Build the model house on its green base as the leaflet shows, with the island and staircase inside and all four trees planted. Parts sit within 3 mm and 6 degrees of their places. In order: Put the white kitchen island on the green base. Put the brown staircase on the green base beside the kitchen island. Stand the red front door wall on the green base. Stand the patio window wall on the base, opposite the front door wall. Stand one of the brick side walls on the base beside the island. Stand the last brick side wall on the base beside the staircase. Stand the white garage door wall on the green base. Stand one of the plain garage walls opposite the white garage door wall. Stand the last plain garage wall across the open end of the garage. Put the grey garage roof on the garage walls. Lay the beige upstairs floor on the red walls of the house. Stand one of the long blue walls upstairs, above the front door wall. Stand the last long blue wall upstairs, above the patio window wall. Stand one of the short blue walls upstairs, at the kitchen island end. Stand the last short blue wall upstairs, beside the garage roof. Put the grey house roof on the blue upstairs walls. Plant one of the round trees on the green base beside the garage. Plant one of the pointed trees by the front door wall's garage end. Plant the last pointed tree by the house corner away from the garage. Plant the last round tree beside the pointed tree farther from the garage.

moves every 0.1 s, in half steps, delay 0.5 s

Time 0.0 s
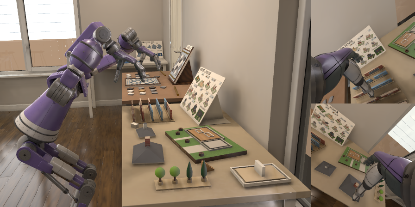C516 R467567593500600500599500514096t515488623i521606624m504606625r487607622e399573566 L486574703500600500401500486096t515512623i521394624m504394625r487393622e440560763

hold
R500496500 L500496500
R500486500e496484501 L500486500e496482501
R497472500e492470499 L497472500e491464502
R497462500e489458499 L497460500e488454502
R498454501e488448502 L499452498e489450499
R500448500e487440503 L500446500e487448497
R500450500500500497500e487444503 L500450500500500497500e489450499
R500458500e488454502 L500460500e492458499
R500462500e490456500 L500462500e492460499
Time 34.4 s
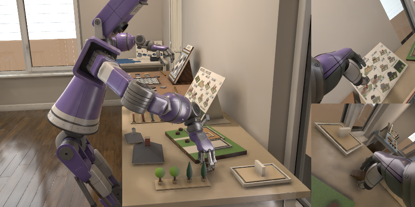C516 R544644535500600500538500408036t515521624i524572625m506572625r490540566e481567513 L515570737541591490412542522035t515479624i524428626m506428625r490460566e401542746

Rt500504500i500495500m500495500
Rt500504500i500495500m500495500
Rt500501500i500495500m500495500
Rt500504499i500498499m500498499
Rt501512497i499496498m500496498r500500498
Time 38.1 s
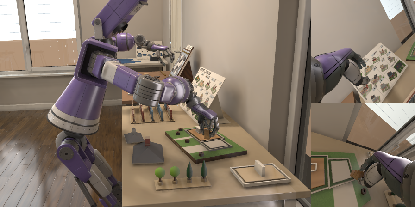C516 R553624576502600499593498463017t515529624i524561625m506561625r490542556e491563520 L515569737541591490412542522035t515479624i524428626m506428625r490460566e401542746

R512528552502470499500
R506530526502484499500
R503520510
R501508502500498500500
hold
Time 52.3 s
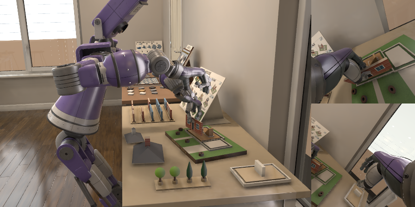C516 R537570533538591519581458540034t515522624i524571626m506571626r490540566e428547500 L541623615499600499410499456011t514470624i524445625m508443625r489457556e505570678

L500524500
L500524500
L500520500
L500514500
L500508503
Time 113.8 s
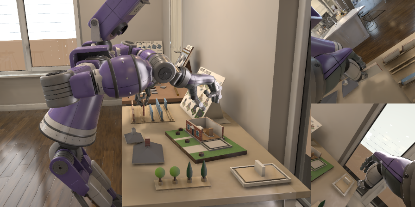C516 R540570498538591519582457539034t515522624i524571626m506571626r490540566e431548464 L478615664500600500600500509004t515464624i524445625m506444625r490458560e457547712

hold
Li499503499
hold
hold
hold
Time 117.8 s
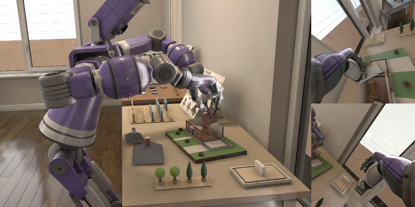C516 R540570496538591519582458539034t515522624i524571626m506571626r490540566e431547463 L559612605501600496430504572005t515465624i524445625m506444625r490457558e499531675

L500522500e504518499
L502520499502502499500
L502516493503514500500
L504510486500528500500
L506510482500536500500
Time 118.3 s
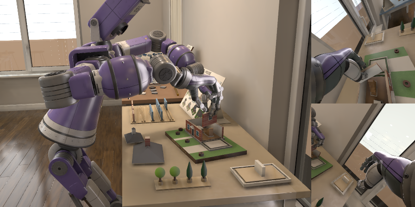C516 R540570496538591519582458539034t515522624i524571626m506571626r490540566e431548463 L559613606500600497429502570005t515465624i524445625m506444625r490459560e500533675

L506510482500536500500
L503510485500530500500
L504512489499522498500
L504512492499518498500
L502514493500518500500
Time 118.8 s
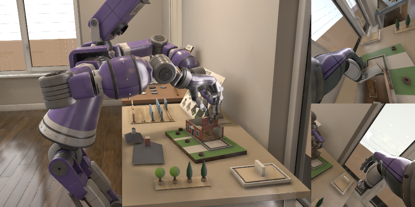C516 R540570496538591519582458539034t515522624i524571626m506571626r490540566e431548463 L560618604500600498440501580005t515465624i524445625m507444625r490459560e501542675

L501522494
L500528497
L500530500500500500500e504512492
L500528500
L500522500
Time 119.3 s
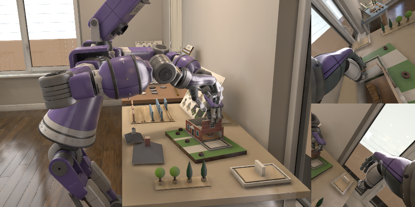C516 R540570496538591519582458539034t515522624i524571626m506571626r490540566e431548463 L561621601499600498459502591005t515465624i524445625m507444625r490459560e503551673

L500518500
L500514500
L500512500
L501506502
hold
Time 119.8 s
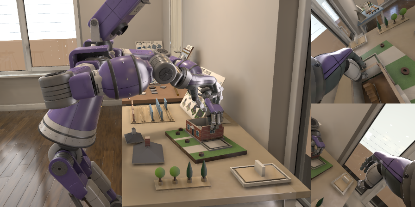C516 R540570496538591519582458539034t515522624i524571626m506571626r490540566e431548463 L561629600499600498463502593005t515465624i524445625m506444625r490459560e503556670

L500502500t500495499m500501500r500500499
hold
hold
Lt500496499
Lt500497499
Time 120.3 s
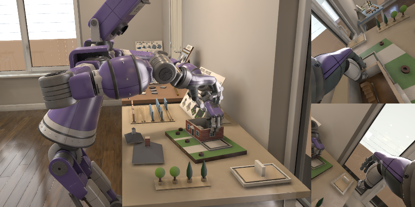C516 R540570496538591519581458539034t515522624i524571626m506571626r490540566e431548463 L561632600499600498463502593005t515465624i524445625m506445625r490459560e503558670

Lr500500501
Lt500498500i499501500
Lt500499500i500501500m500501500
Lt500501500i500499500m500499500r500500499
Lm500498500r500500499
Lt500501500i500498500
hold
Lt500502500i500498500m500498500
Lt500501500i500497500m500497500r500501503
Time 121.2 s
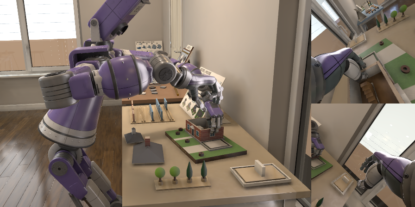C516 R540570496538591519582458539034t515522624i524571626m506571626r490540566e431548463 L561632600499600498463502593006t515465625i524445625m507444626r490459560e503558670

Li500497500r500501505
Lr500501505
L500498500r500500504
L500488500i500499500
L501472502
L501448502
L500436500e499458508
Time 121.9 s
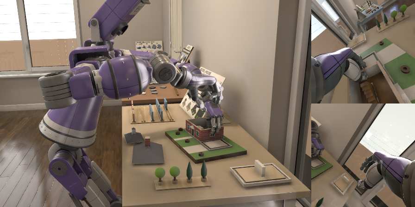C516 R540570496538591519582458539034t515522624i524571626m506571626r490540566e431548463 L561632600499600498463502593012t515467625i524440625m507439626r490460563e503558670

L499452498
L499480498
hold
hold
L500500500
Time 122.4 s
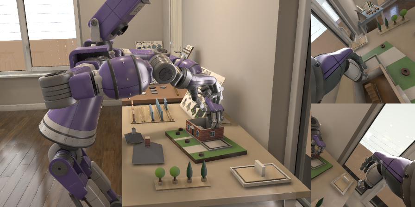C516 R540570496538591519581457539034t515522624i524571626m506571626r490540566e431548463 L562621600499600498463502593013t515467625i524439625m507439626r490460566e503552671

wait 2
L482488522500494500500i500499500m500499500
L462476549500486500500t500502500i500498500m500498500
L441476576500478500500
L425484589500474500500i500498500m500498500e431446587
L419488597501472502500t500502500m500498500e417450588
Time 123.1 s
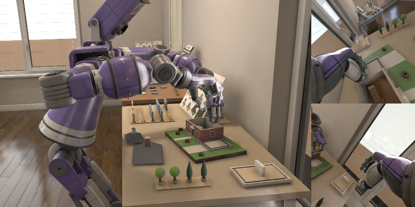C516 R540570496538591519582458539034t515522624i524571626m506571626r490540566e431547463 L561619600499600498463502593013t515467625i524439625m507439626r490460566e503550672

L420492596501472502500i500498500e409472582
L419498597501470502500t500502500i500498500m500498500e392506585
L419498597501470502500
L420502598501472502500t501502500i500498500m500498500
L420504598501472502500e359540555
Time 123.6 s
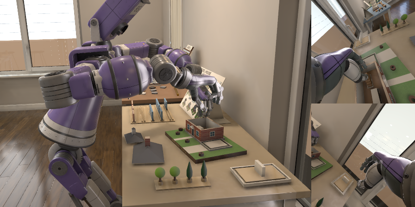C516 R540570497538590519581457539034t515522624i524571626m506571626r490540566e431547463 L547614617500600498447502585017t515469625i524437625m507437626r490460566e487538693

L420502601501470502500t500503500i500497500m500497500
L421504600503472503500i500498500m500498500
L420506601503472503500
L420508598503472503500
L417508601501470502500e351542466
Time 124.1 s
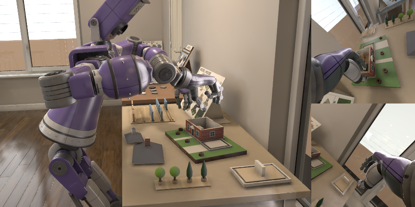C516 R540570496538590519581457539034t515522624i524571626m506571626r490540566e431547463 L525613644501600498426502567022t515472625i524434625m507434626r490460566e452544712

L417510601501470502500e360536454
L420512598501472502500e380526448
L421512600503470503500e396514442
L420514601503470503500e408508441
L420516598501472502500e425506442
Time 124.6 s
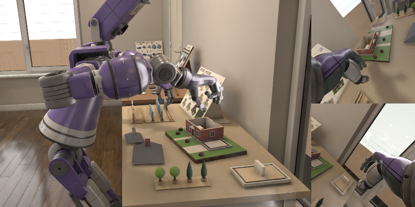C516 R540570496538590519581457539034t515522624i524571626m506571626r490540566e431548463 L505614667501600498412502547027t515474625i524432625m507432626r490460566e419553713

L420520598501472502500e439506447
L422522597501470502500e452504454
L427526588501474502500
L435530576501478502500e479484481
L456532554501484502500e489480493
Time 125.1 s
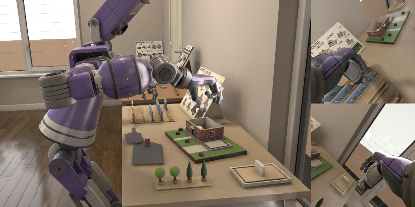C516 R540570496538590519581457539034t515522624i524571626m506571626r490540566e431548463 L483617694501600499402501520027t515474625i524432625m507432626r490460566e387559698

L475530533501490502500e500486503
L491518515e500492503
hold
L499502498500498500500
hold
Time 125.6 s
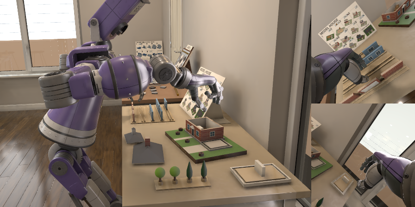C516 R540570496538591519581457539034t515522624i524571626m506571626r490540566e431547463 L463623718500600499400500496027t515474625i524432625m507432626r490460566e375559687

L500500500
hold
hold
hold
L500512500
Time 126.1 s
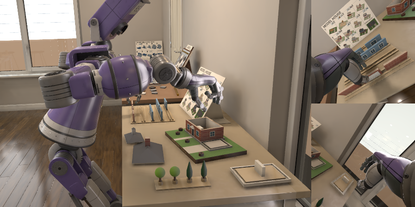C516 R540570496538591519582458539034t515522624i524571626m506571626r490540566e431547463 L460628723500600500400500491027t515474625i524432625m507432626r490460566e375557688

L497524500e506492508
L498534501e511488514
L500540500
L500534500
L500522500
L500510500
hold
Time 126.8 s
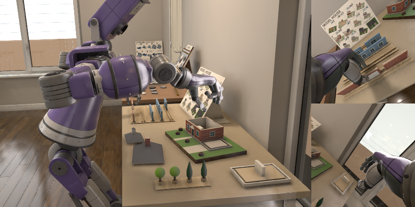C516 R540570496538591519582458539034t515522624i524571626m506571626r490540566e431548463 L459631723500600500400500490027t515474625i524432625m507432626r490460566e376556689

hold
Lt500495500i500502500m500504500
Lt500493500i500504500m500506500
Li500504500m500506500
Lt500494499i500505500m500506499
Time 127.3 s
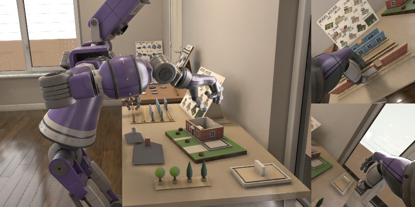C516 R540570496538591519582458539034t515522624i524571626m506571626r490540566e431548463 L459638723500600500400500490027t515474625i524432625m507432626r490460566e377558690

Lt500495500i500505500m500506500
Lt500496500i500505500
Lt500497500i500505500
Lt500497499i499501500m499502499
Lt501491497i499503499m499505498r500500498
Lt501487496i499504498m499507497r500500497
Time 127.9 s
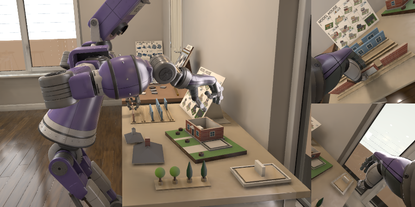C516 R540570496538591519582458539034t515522624i524571626m506571626r490540566e431548463 L459638723500600500400500490013t515466624i524437625m507440625r490460566e377558690

Lt501490496
Lt501491497r500500497
Lt501492497r500500497
hold
Lr500500497
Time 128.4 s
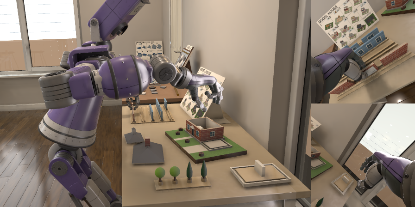C516 R540570496538591519582458539034t515522624i524571626m506571626r490540566e431548463 L459638723500600500400500490005t515463624i523442625m506443626r490460565e377558690

L500498500
L500490500
L500480500t501491497r500499498
L500456500
L500432500
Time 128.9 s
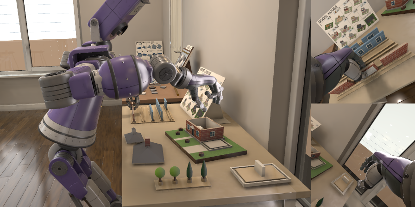C516 R540570496538591519582458539034t515522624i524571626m506571626r490540566e431548463 L459638723500600500400500490004t515462624i524443625m506444625r490460560e377558690

L499422498r500499499
L499426498e487476487
L500456500e495490494
L501486502e499498498
hold
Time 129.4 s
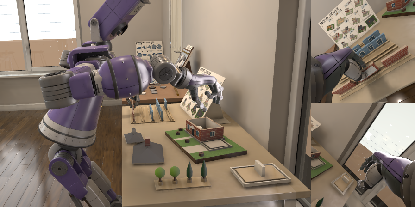C516 R540570496538591519582458539034t515522624i524571626m506571626r490540566e431548463 L459631723500600500400500490004t515462624i524443625m506444625r490459557e375553689

hold
hold
L526498479
L554494459500498500500
L579492441e536486538
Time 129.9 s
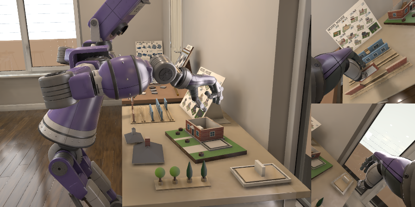C516 R540570496538591519582458539034t515522624i524571626m506571626r490540566e431548463 L459618723500600500400500490004t515462624i524443625m506444625r490458556e374550687

L591492428500498500500e544500544
L598490421499496498500t499491497r500499499e556510550
L595490417e571518553
L592490417499496498500e581524552
L593490414
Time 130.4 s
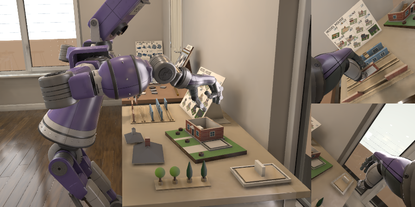C516 R540570496538591519582458539034t515522624i524571626m506571626r490540566e431548463 L469617715500600500401500490004t515462624i524443625m506444625r490458556e378547692

L590490411499496498500
L591488408
L585490408499496498500
L581492406
L578492403497496497500e655478503
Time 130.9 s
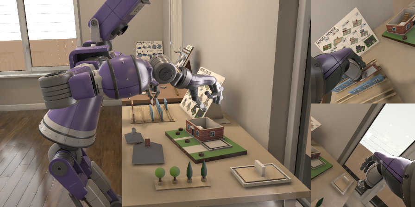C516 R540570496538591518582458539034t515522624i524571626m506571626r490540566e431548463 L493615695500600499401500487004t515462624i524443625m506444625r490457555e394551704

L577490399
L572490398499496498500
L566494395499496498500
L564492391e637486437
L561492388499498498500e630486422
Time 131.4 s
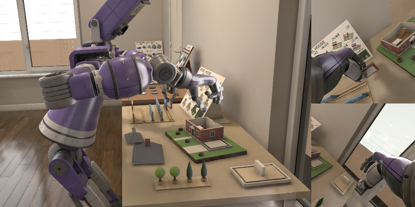C516 R540570496538591518582458539034t515522624i524571626m506571626r490540566e431548463 L517612670501600499401501484004t515462624i524443625m506444625r490457555e430550715

L554492386499496498500e615492417
L548494384499496498500e603500408
L542496381500496497500e593502402
L537498380e579504394
L531502377499498498500e568508390
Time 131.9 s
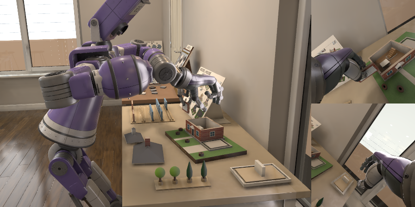C516 R540570496538591518582458539034t515522624i524571626m506571626r490540566e431548463 L536610641503600498402502481004t515462624i524443625m506444625r490457555e471545705

L524504380497496497500e555512391
L516512389e544516395
L510516402499498498500e531518405
L503522428499498498500e519520431
L500524459e508518460
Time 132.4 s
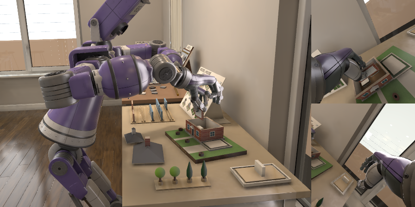C516 R540570496538591518582458539034t515522624i524571626m506571626r490540566e431547463 L549609606504600497403503477004t515462624i524443625m506444625r490457555e503545672

L502516483
L502506496
hold
hold
hold
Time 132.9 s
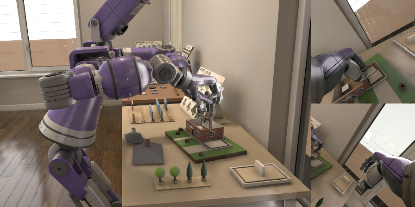C516 R540570496538591519582458539034t515522624i524571626m506571626r490540566e431548463 L552614583505600497403504475004t515462624i524443625m506444625r490457555e510550651

L500516500
L498534501499498498500
L498542501
L500540500
L500540500
L501538502e498518491
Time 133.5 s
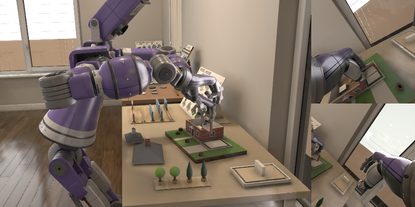C516 R540570496538591519581458539034t515522624i524571626m506571626r490540566e431548463 L552615582505600497403504475004t515462624i524443625m506444625r490457555e510550650

L501534502500498497500e498514494
L498528501e498514494
L498522501500500500500
L500514500
L498510501
